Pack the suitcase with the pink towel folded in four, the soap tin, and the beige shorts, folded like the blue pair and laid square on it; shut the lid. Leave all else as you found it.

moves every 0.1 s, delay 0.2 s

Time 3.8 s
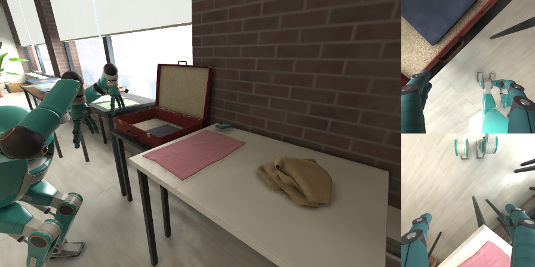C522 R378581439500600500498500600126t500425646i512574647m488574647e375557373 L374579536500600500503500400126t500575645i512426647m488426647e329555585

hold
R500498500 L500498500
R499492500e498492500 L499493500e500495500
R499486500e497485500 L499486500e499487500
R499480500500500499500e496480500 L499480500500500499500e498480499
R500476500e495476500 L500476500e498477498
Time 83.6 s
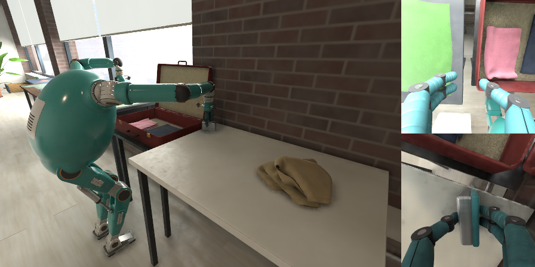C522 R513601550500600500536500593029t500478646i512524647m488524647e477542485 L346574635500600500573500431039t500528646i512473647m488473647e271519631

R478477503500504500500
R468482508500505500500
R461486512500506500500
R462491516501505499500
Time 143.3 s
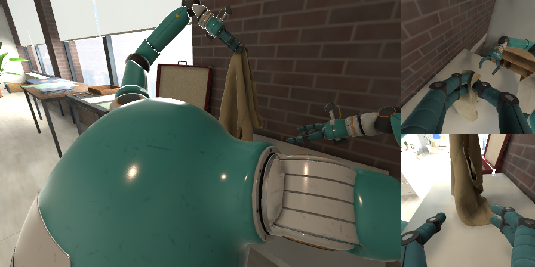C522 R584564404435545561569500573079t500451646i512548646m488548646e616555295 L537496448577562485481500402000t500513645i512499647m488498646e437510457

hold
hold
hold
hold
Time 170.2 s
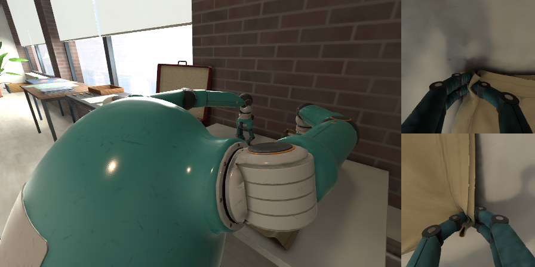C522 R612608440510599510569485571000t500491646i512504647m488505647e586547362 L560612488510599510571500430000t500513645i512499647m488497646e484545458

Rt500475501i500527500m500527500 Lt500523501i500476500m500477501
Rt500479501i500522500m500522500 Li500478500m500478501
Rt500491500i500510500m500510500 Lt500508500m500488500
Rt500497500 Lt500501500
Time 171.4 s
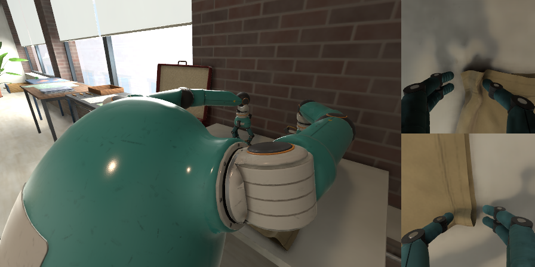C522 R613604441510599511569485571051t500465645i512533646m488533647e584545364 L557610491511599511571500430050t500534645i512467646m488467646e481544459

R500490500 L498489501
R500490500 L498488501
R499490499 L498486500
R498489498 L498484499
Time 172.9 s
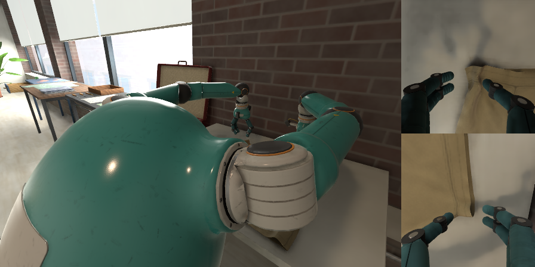C522 R612596440510599511569485571051t500465645i512533646m488533647e586541362 L556599492511599511571500430050t500534645i512467646m488467646e479539460

R498487497500494499500t500496500i500505500m500505500 L492486492499500500500t500505500i500495500m500495500
R496475494499487498500e508483490 L484472484499500501500
R495469493499484498500t500496500 L481465481499499501500
R494471494498484499500 L481468481
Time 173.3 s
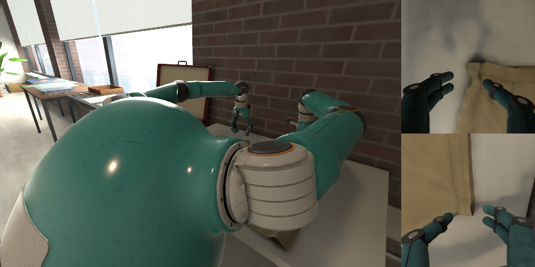C522 R611591439511599511562484577056t500463645i512536646m488536647e588537360 L552593488510599511571500430056t500537645i512464646m488464646e474535462

R495473495498485499500 L482470482498500502500
R495476495498485499500 L483473482
R496478494498485498500 L483475483498500501500
R495480495498484498500 L483478483498500501500
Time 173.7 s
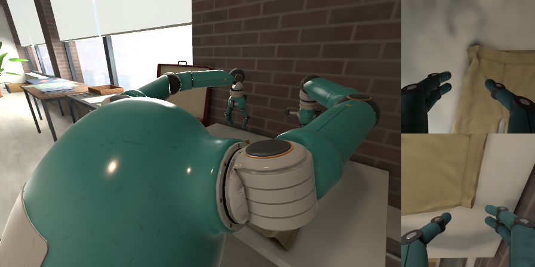C522 R608579436511599511542486590059t500461645i512538646m488538647e590531357 L545580480509599509572500430059t500539645i512463646m488463646e466528465

R495482495498484499500 L484482484499500502500
R496486495498485499500 L485485484499500502500
R495488496498485499500 L486488484498500502500
R494489497498484499500 L486489484
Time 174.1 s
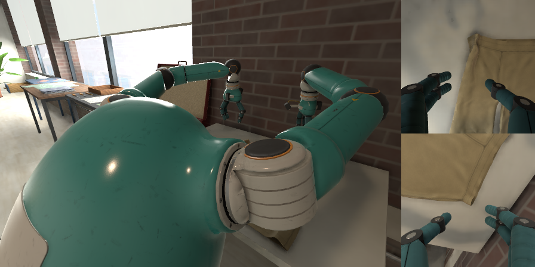C522 R606572434511599511519487597059t500461645i512538646m488538647e590528355 L537572473507599507572500430059t500539645i512462646m488463646e459524465

R495489497498484499500 L487489483498500501500
R495490497498485500500 L488489483e492490499
R494491497498485500500e499491499 L489491483499500502500
R494491498498484499500e499493498 L489491483499500502500
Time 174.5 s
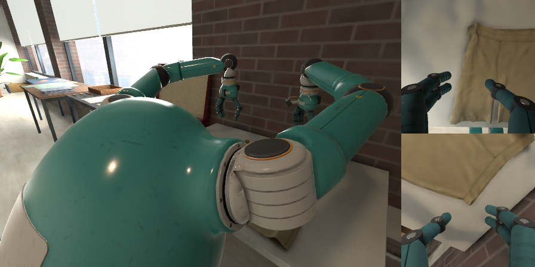C522 R604567432509599510495490599059t500461645i512538646m488538647e590526354 L532567465506600505572500430059t500539645i512462646m488463646e455521465

R493490499498484499500e498494500 L490491482498500501500
R493495499498485499500 L490494482
R493490500499485499500 L492491482499500501500
R493494499498485499500 L492495481498500502500
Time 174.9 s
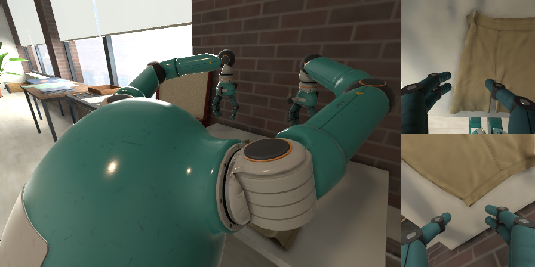C522 R601563432509599510471493595059t500461645i512538646m488538647e590523354 L527563457504600504572500431059t500539645i512462646m488463646e452518465

R493494500498484499500 L493494482
R493495501498484500500 L493495482499500501500
R492496501498485500500 L494496482499500502500
R492497501498485499500 L495497481
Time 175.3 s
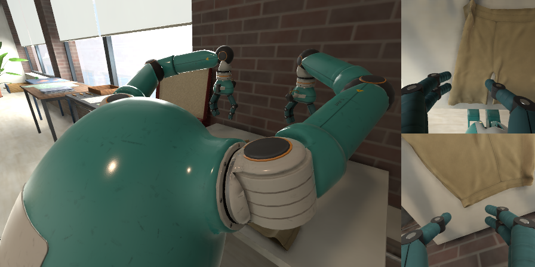C522 R598560432508599509449496586059t500461645i512538646m488538647e589522355 L524560449502600502572500431059t500539645i512462646m488463646e451516465

R492498501498484499500 L496498481498500501500
R493498502498485499500 L496499483498500501500
R496499502499491499500 L497499490
hold
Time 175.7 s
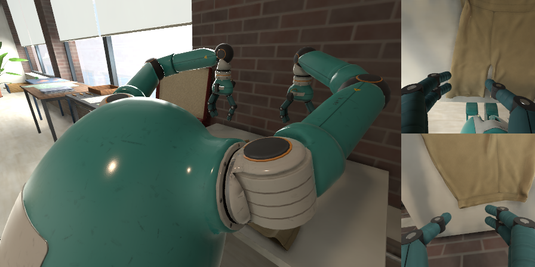C522 R594559432507599508430499572059t500461645i512538646m488538647e588521356 L522559441500600500572500431059t500539645i512462646m488463646e452515464

L500500500
R500501499
hold
R500500500
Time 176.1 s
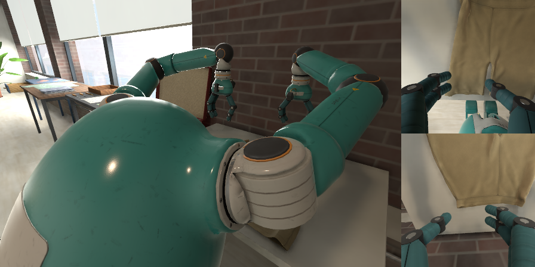C522 R594559432508599508429500570059t500461645i512538646m488538647e588521356 L522559440500600500572500431059t500539645i512462646m488463646e452515464

hold
R501500499 L501500500
R502500498 L502500499500501500500 B500500502
R503500497500501500500 L503500498 B500500504
R503500496 L504500498500501500500 B500500506
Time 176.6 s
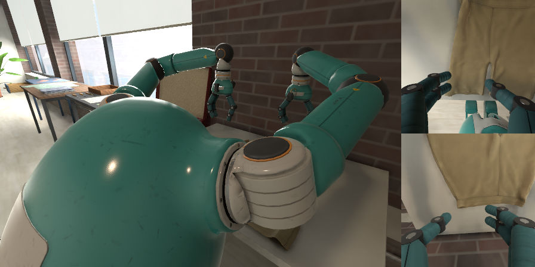C522 R594559432508599508429500570059t500461645i512538646m488538647e588522356 L522559440500600500572500430059t500539645i512462646m488463646e452515464

R504500495500501500500 L505500498500501500500 B499499507
R505500493500502500500 L506500498500502500500 B499499508
R507499491500502500500 L507500497500502500500 B500500509
R508500491500502500500e506497492 L508500497500502500500 B500500510
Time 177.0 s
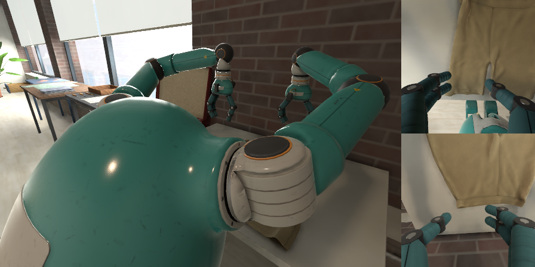C522 R594559432508599508429500570059t500461645i512538646m488538647e590522356 L522559440500600500572500430059t500539645i512462646m488463646e452515463

R508501491499503500500e505498492 L509500497500502500500 B500499512
R509500489500503501500e506497491 L510500495500503500500 B500499514
R510501487500503501500e508500490 L510500495500503500500 B499499515
R510498487500503500500 L511499495500503500500 B499499515
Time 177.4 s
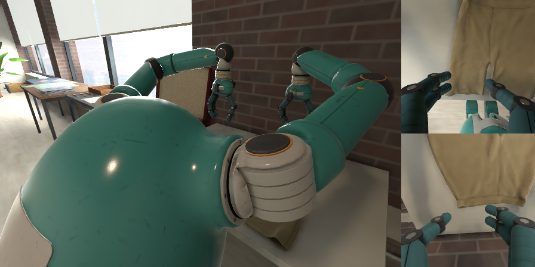C522 R594560432507599507429500570059t500461645i512538646m488538647e592521356 L522559440500600499572500430059t500539645i512462646m488463646e452515462

R510499487500503500500 L512499494500503500500 B500499517
R512501486500503500500 L513501494500504500500 B500499518
R514500485500504500500 L514501495500504500500 B499499519
R513499483500504500500 L514500493500504500500 B499499520
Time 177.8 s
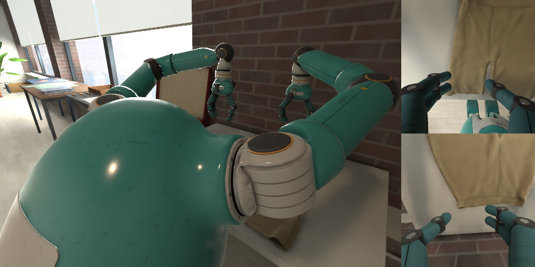C522 R594559432507599508429500570059t500461645i512538646m488538647e594521356 L522559440500600499572500430059t500539645i512462646m488463646e451515459

R513499482500504500500 L514499492500504500500 B500499521
R514500482500504500500 L516500493500504500500 B500499521
R515501483500505500500 L517501494500504500500 B499499522
R515500482500505500500 L516500493500505500500 B499499523
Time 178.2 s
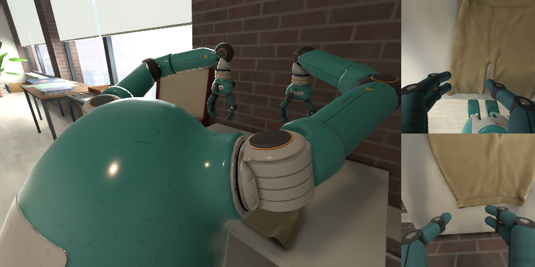C522 R594559432507599508429500570059t500461645i512538646m488538647e598522357 L522559440500600499572500431059t500539645i512462646m488463646e451515456

R515499480500505500500e509496482 L516499492501505499500 B499498523
R516499480500505500500 L517500492500505499500 B500498523
R516500480500504500500 L518500492500505500500 B500499524
R516500481499504500500 L518500492500505500500 B499499525
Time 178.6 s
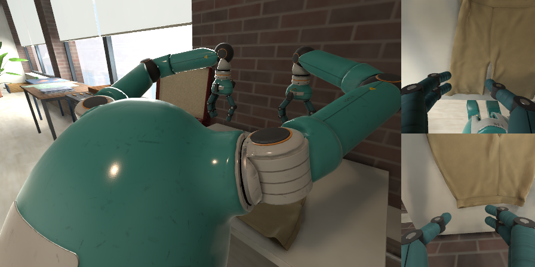C522 R594559432507599508429499571059t500461645i512538646m488538647e601521357 L522559440500600500572500430059t500539645i512462646m488463646e450516452

R516500481499505500500 L517500492500504500500 B499499525
R516499479500505500500 L517500492500504500500e517495493 B499498524
R516500480500505500500 L518500492500505500500e516495493 B499498524
R516500480500505500500 L518500492500505500500e517499494 B500499524
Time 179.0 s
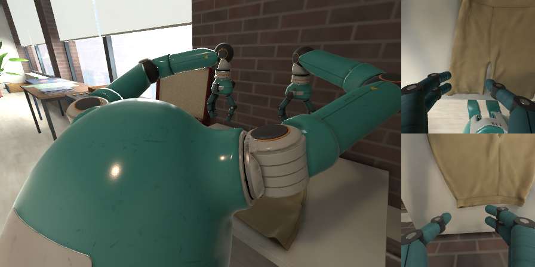C522 R594559432507599507429500570059t500461645i512538646m488538647e603521358 L521559440500600499572500431059t500539645i512462646m488463646e449515448

R515500481500505500500 L517500492500505500500 B500499524
R515500482500505500500 L516500493500505500500 B499499524
R516500481500504500500 L517500492500505500500 B499499524
R516499480500504500500 L517500492500504499500 B499498523
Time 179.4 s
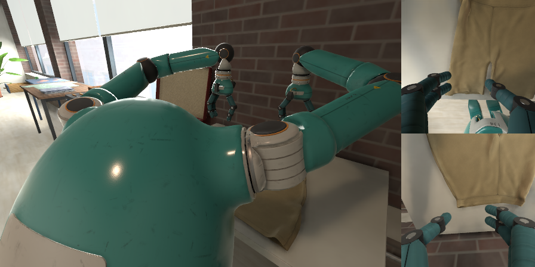C522 R594559433507599508429500570059t500461645i512538646m488538647e606521358 L521559440500600499572500430059t500539645i512462646m488463646e448514443

R515500482500505500500 L516500493500504499500 B500498522
R514500483499505500500 L515500493500504500500 B500499521
R514500483499504500500 L515500494500504500500 B500499521
R513500483500504500500 L514500494500504500500 B499499520
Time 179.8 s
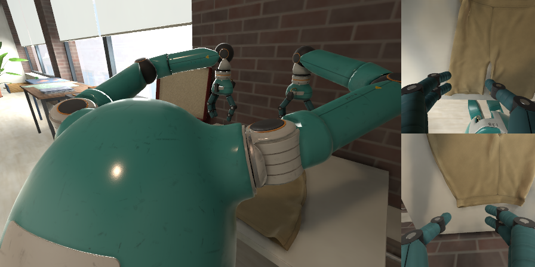C522 R594559432507599507429500570059t500461645i512538646m488538647e607521359 L522559440500600499572499431059t500539645i512462646m488463646e448515439

R512499484500504500500 L514500493501504500500 B499499519
R512499485500503500500 L513500493501504500500 B499499518
R511500487500503500500 L512500495500504500500 B500499518
R511500488500503500500 L511500496500503500500 B500499516
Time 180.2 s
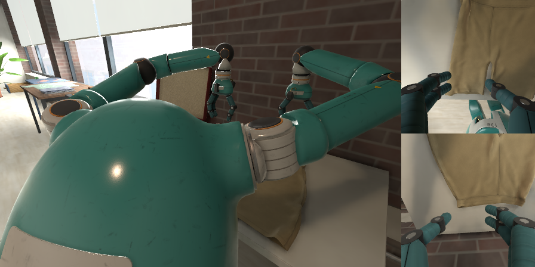C522 R594559432507599508429500570059t500461645i512538646m488538647e608521359 L521559440500600500572500431059t500539645i512462646m488463646e448515435

R510500488500503500500 L511500496500503500500 B500499515
R509500488500503500500 L510500495500503500500 B499499514
R508500490500503500500 L509499495 B499499513
R507500491 L508500496500502500500 B500500511
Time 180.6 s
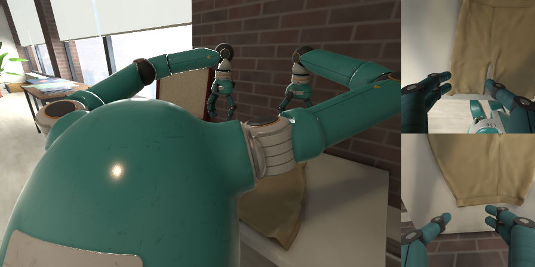C522 R594559433507599508429499570059t500461645i512538646m488538647e609521359 L521559440500600500572500430059t500539645i512462646m488463646e449515431

R507500492500502500500 L507500497 B500500509
R505500494 L505500499500502500500 B500500508
R505500494500501500500 L505500498 B500499507
R504500495499501500500 L504500498 B500499506
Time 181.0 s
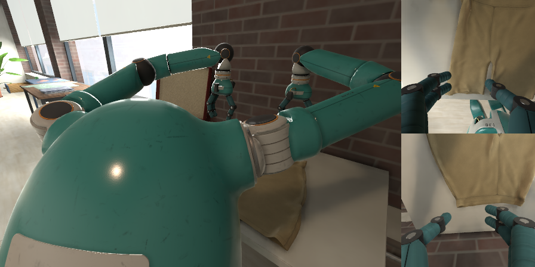C522 R593559433507599508428499570059t500461645i512538646m488538647e609520359 L521559441500600500572500431059t500539645i512462646m488463646e449515429

R503500497 L503500499 B500500504
R501500499500501500500 L502500500500501499500 B500500503
hold
L500500499500500500500
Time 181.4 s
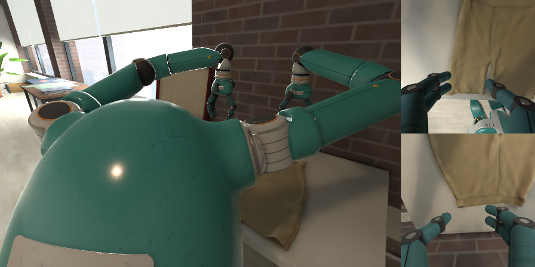C522 R593559433507600507428500570059t500461645i512538646m488538647e609520360 L521559441500600500572500431059t500539645i512462646m488463646e449515428

hold
hold
hold
R496504510499500501500 L497506484t500508500i500492500m500492500
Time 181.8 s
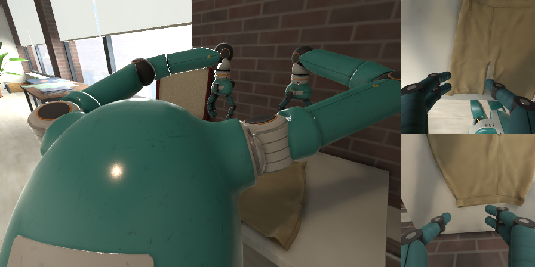C522 R593559433507599507429500570059t500461645i512538646m488538647e609520360 L521559440500600500572500431059t500539645i512462646m488463646e449515428

R493509519 L494512468t500512500i500488500m500487500
R491513523498500501500 L493515464
R491515522498500501500 L493516465i500493500m500493500
R492517521499500502500 L494518466
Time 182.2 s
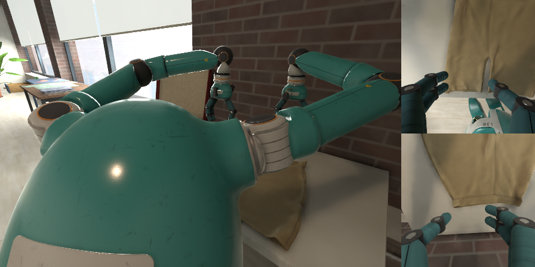C522 R591562440505600506429500570059t500461645i512538646m488538647e607522367 L519563429500600500572500431079t500548645i512453646m488453647e445516430

R492517520499500502500 L494520468
R491518520499499501500 L495521469
R491520520499499501500 L495522470
R492522519499500501500 L496523472
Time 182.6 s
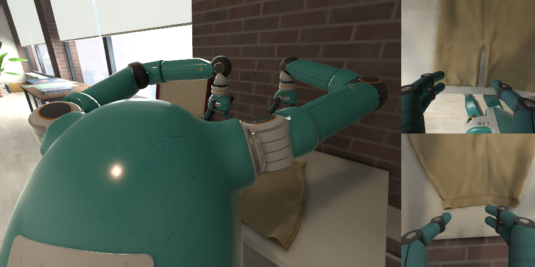C522 R587570449503600503428500570059t500461645i512538646m488538647e604526377 L517572415500600500572500431083t500551645i512450646m488450647e444519431

R492522518499500501500 L496524473500501500500
R491523517499500502500 L496524474
R491524517499500502500 L497525475
R491526517e490508517 L497527477500500501500
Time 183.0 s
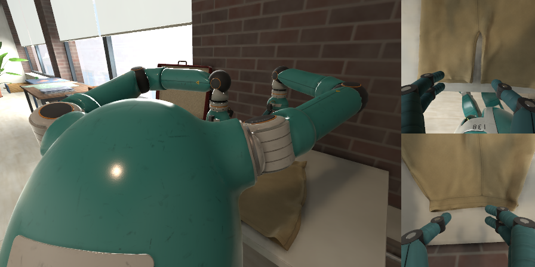C522 R583580457501600501428500570059t500461645i512538646m488538647e600530385 L515582403500600500572500430083t500551645i512450646m488450647e446523432

R491528516 L497528479
R491530515500500500500 L498530480
R492531513 L498531482
R495519509 L499519489
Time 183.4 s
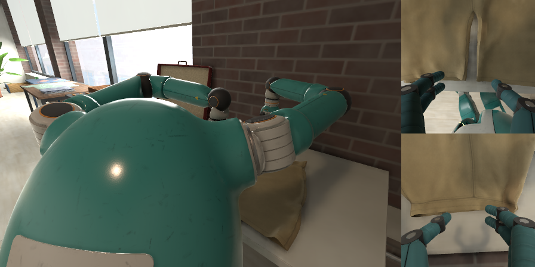C522 R579592464500600500428500570059t500461645i512538646m488538647e596535392 L514594393499600500572501430083t500551645i512450646m488450647e451529431

R498506503
R500500500 L500500500
hold
hold
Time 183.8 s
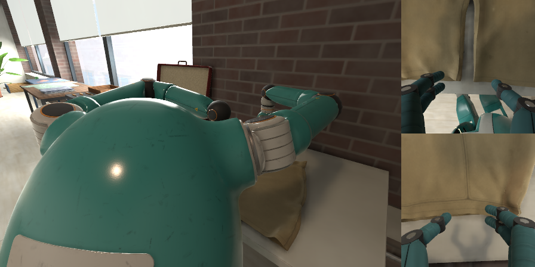C522 R578597466500600500428500570059t500461645i512538646m488538647e594538394 L514599390499600500572500430083t500551645i512450646m488450647e452531431

hold
R500509500 L501510500
R500519499 L502520501500500499500
R500524499 L503524501
R499521500 L503522501
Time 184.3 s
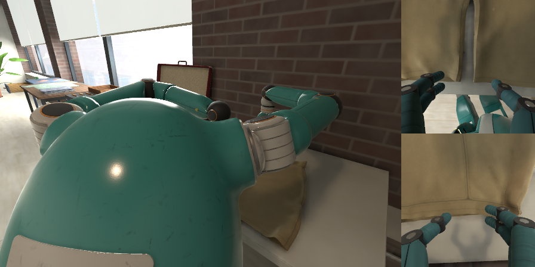C522 R578599466500600500428500570059t500461645i512538646m488538647e594540394 L514602390500600500572500430083t500551645i512450646m488450647e452534431

R499513500 L502514500
R500504500
hold
hold
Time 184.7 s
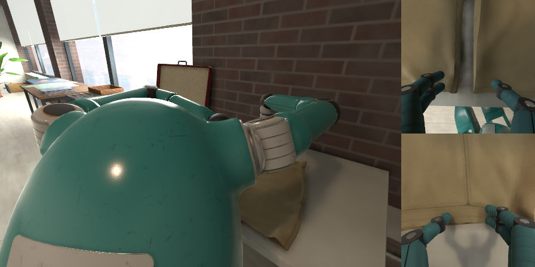C522 R578607466500600500428500570059t500461645i512538646m488538647e594543394 L515610390500600500572500430083t500551645i512450646m488450647e453538431

R500501500 L500501500500499500500
R500502500 L500502500
R500503500 L500503500
R500504500 L500503500
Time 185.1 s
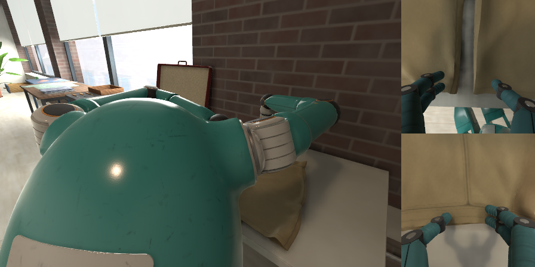C522 R578607466500600500428500570059t500461645i512538646m488538647e594543394 L515610390500600500572500431083t500551645i512450646m488450647e453538431

R500504499 L500503500
R500504499 L500504500
R500504500 L500504500
R500504500 L500503500
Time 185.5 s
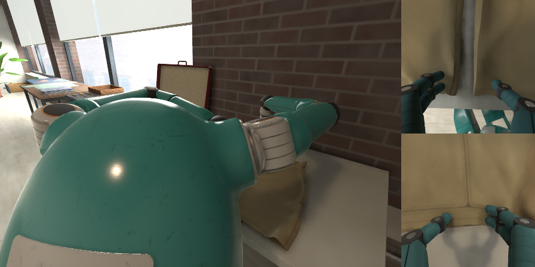C522 R578609466500600500428500570059t500461645i512538646m488538647e595544394 L515612390500600500572500431083t500551645i512450646m488450647e453539431

R500503500 L500503500
R500503500 L500504500
R500504500 L500504500
R500504500 L500503500
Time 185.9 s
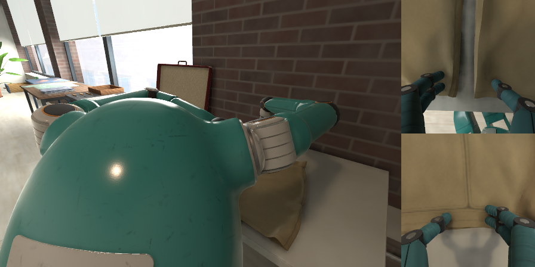C522 R578610466500600500428500570059t500461645i512538646m488538647e594544394 L515613390500600500572500431083t500551645i512450646m488450647e453540431

R500504500 L500503500
R500505500 L500504500t500501500
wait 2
Ri500501501 L500503501
Ri500502501
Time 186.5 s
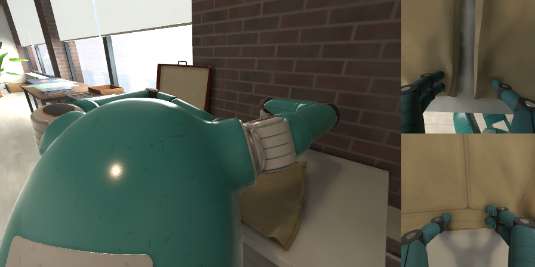C522 R578611466500600501428499570059t500461645i512537646m488537646e594545394 L515613390500600500572500431084t500551645i512450646m488450646e454540431

Li500500501
Rt500500501
Rm500502501 Lt500501501
hold
Ri500503501
Rt500505499i500495500m500495500 Lt500496500i500504500m500505500
hold
Rt500505500
Rt500505500i500495500m500495500 L500503500t500496500i500505500m500506500
Rt500505500i500495500m500495500 Li500505500
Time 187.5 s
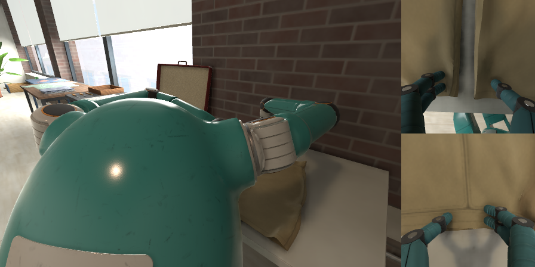C522 R577611466500600501428499570053t500464645i512535647m488535646e594545394 L515613390500600500572500431080t500549646i512451647m488452646e454540431

Rt500505500i500495500 Lt500501500i500505500m500506500
Rt500505500i500495500m500495500 Lt500502500i500505500m500506500
Rt500505500i500495500m500495500 Li500505500
Rt500505500i500495500 L500503500i500505500m500505500
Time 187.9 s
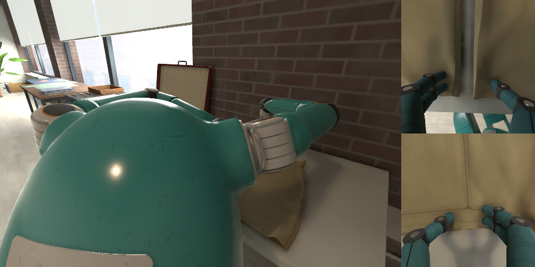C522 R578611466500600501428499570047t500468646i512531647m488532646e594545394 L515613390500600500572500431076t500549645i512455646m488456646e454540431

Rt500505500i500495500m500495500 Li500505500m500506500
Rt500505500i500495500 Li500505500
Rt500506500i500495500m500496500 Li500505501m500505501
Rt500506500i500495500m500496500 Li500505501m500505501
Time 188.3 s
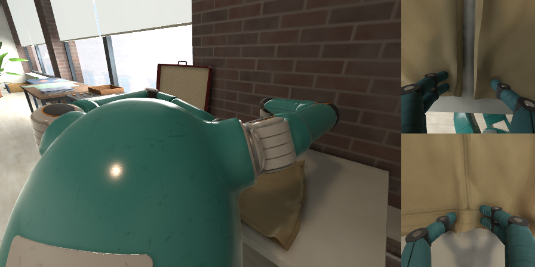C522 R578611466500600501428499570039t500471646i512527647m488528646e594545394 L515613390500600500572500431073t500549645i512458646m488460646e454540431

Rt500506500i500495500m500496500 Li500505500
Rt500506499i500495500m500496500 Li500505500m500505500
Rt500506499i500495500m500496500 Li500505500m500505500
Rt500506500i500495500m500496501 Li500505500m500505500
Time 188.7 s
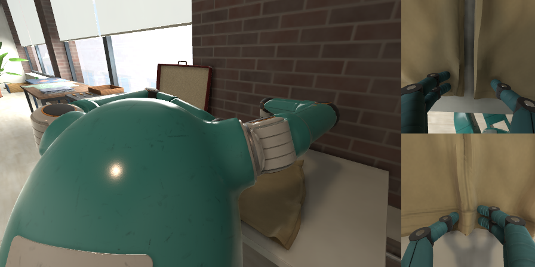C522 R578611466500600501428500570030t500476646i512523647m488524646e594545394 L515613390500600500572500431071t500549645i512462647m488462647e454540431

Ri500495500m500496501 Li500505500m500505500
Rt500505500i500495500m500496500 Li500505500m500505500
Rt500506500i500495500m500495500 Li500505500m500505500
Rt500506500i500495500m500495500 Li500505500m500505500
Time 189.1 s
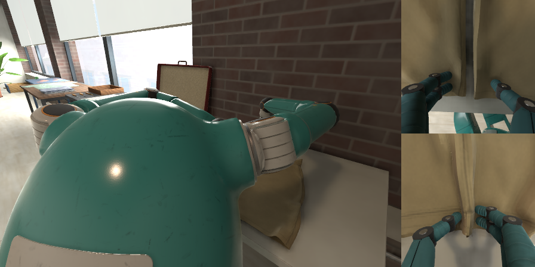C522 R578611466500600501428500570022t500481646i512519647m488520647e594545394 L515613390500600500572500431068t500549645i512465647m488465646e454540431

Rt500506500i500495500m500495500 Li500505500m500505500
Rt500506500i500495500m500495500 Li500505500m500505500
Rt500506500i500495500m500495500 Li500505500
Rt500506500i500494500m500495500 Li500505500m500505500
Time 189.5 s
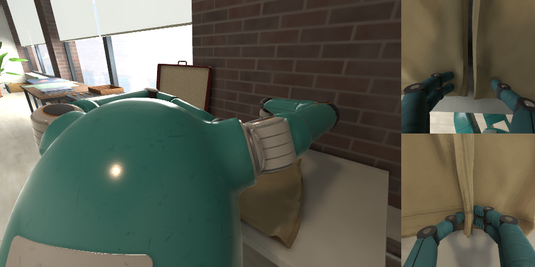C522 R578611466500600501428500570011t500486646i512514647m488515646e594545394 L515613390500600500572500431064t500549645i512468647m488469646e454540431

Rt500504500i500494500m500495500 Li500505500
Rt500500499i500494499m500495500 Li500505500m500505500
Rt500500499i500493499m500494500 Li500505500
Ri500493499m500494499 Li500505500m500504500
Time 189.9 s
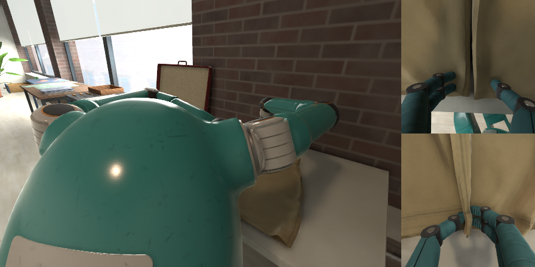C522 R578611466500600501428500570005t500489646i512510647m488511647e594545394 L515613390500600500572500431061t500549645i512471647m488472646e454540431

Rm500494499 Li500505500m500504500
Ri500498499m500494499 Li500505500m500504500
Li500505500m500504500
Ri500497499m500498499 Li500505500m500504500
